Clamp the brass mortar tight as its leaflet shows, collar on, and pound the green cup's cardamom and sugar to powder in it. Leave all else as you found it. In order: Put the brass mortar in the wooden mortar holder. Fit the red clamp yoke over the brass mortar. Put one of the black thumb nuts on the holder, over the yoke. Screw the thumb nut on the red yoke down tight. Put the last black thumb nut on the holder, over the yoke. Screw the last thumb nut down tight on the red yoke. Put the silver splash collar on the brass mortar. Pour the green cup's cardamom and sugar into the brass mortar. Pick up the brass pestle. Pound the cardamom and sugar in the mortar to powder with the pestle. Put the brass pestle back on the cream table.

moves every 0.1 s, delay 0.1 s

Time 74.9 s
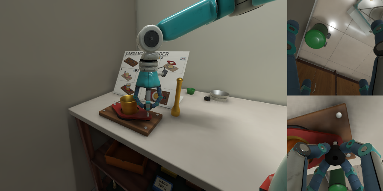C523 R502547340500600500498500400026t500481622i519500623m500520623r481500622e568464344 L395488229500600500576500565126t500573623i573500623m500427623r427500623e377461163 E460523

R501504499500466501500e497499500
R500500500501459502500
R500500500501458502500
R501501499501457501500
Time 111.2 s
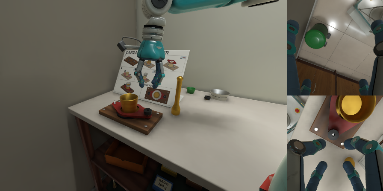C523 R503522340492600505569502572042t500472623i527500623m500527623r472500623e578460342 L395487229500600500576500565126t500573623i573500623m500427623r427500623e377460164 E460523

R518450511500498499500
R531460519500497499500
R543478525499496499500
R549494529499495499500
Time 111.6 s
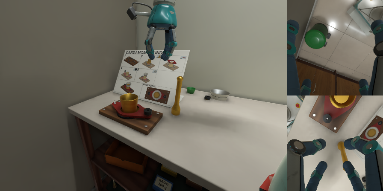C523 R513503346493600504567502574042t500472623i527500623m500527623r472500623e586453337 L395487229500600500576500565126t500573623i573500623m500427623r427500623e377460164 E460523

R551502531499495499500
R550505530500495498500
R550506530500495498500
R550506530500495499500
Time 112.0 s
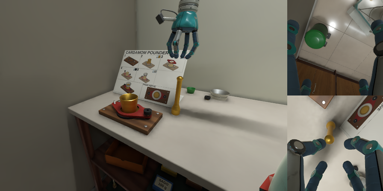C523 R535504360495600503561501579042t500472623i527500623m500527623r472500623e601453329 L395487229500600500576500565126t500573623i573500623m500427623r427500623e377460164 E460523

R551507531500495499500
R551507531500495498500
R550506530500494498500
R550506530500494498500
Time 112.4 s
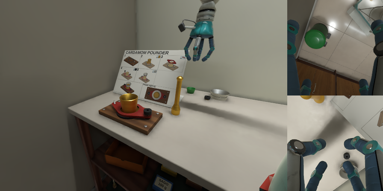C523 R554507372497600502556501583042t500472623i527500623m500527623r472500623e609452322 L395487229500600500576500565126t500573623i573500623m500427623r427500623e377460164 E460523

R551507530500495498500
R550511529500495499500
R545521527499495499500
R538532523500496498500e493507510
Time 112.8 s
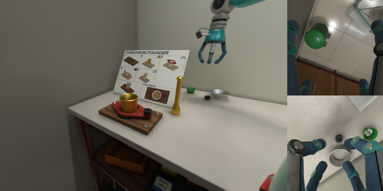C523 R579512387498600500548500587042t500472623i527500623m500527623r472500623e611453322 L395487229500600501576500565126t500573623i573500623m500427623r427500623e377460164 E460523

R527543516500497499500
R516550509
R508553503
R502547500
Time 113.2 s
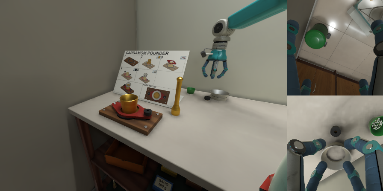C523 R589533394500600499545501589042t500472623i527500623m500527623r472500623e607459326 L395487229500600501576500565126t500573623i573500623m500427623r427500623e377461163 E460523

R500535499
R500522499
R500510499
hold
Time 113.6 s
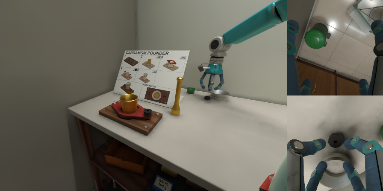C523 R589547394500600499545501589042t500472623i527500623m500527623r472500623e605465330 L395487229500600500576500565126t500573623i573500623m500427623r427500623e377461163 E460523

hold
hold
R501507500t500501500r501500500
R502517501
R501523500
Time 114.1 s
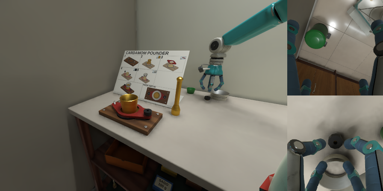C523 R589549394499600500545500589042t500472623i527500623m500527623r472500623e605466330 L395487229500600500576500565126t500573623i573500623m500427623r427500623e377461164 E460523

R500524500
R501519499
R501513499e494504504
Re496501503
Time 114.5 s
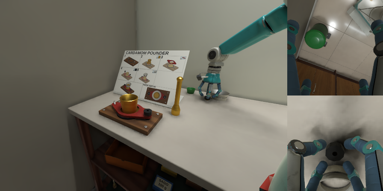C523 R589559394499600499545501589041t500473623i527500623m500527623r473500623e602471332 L395487229500600500576500565126t500573623i573500623m500427623r427500623e377461163 E460523

R499500500
hold
hold
Rt500504500i495500500m500496500r504500500
Rt500505500i494500500m500495500r505500500
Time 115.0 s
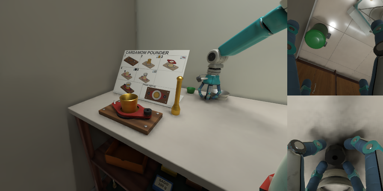C523 R589561394499600500545501589041t500473623i527500623m500527623r473500623e601471333 L395487229500600500576500565126t500573623i573500623m500427623r427500623e377460164 E460523

Rt500505500m500495500r505500500
Rt500505500i494500500m500495500r505500500
Rt500505500i494500500m500495500r505500500
Rt500505500i494500500m500495500r505500500
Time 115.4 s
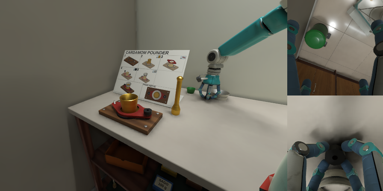C523 R589561394499600500545501589031t500479623i522500624m500523623r478500623e601471333 L395487229500600500576500565126t500573623i573500623m500427623r427500623e377460164 E460523

Rt500501499i497500499m500497499r503500499
Rt500507496i489500494m500488494r512500494
Rt500514493i480500489m500479489r521500489
Rt500518491i475500485m500475486r525500486
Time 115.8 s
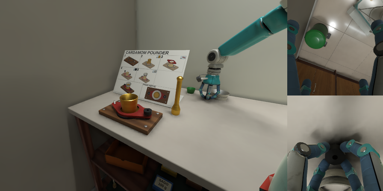C523 R589561394499600500545501589028t500480623i519500624m500521624r479500624e601471333 L395487229500600500576500565126t500573623i573500623m500427623r427500623e377460164 E460523

R501497500t500517491i476500486m500476487
R501489500
R500478500
R500464499
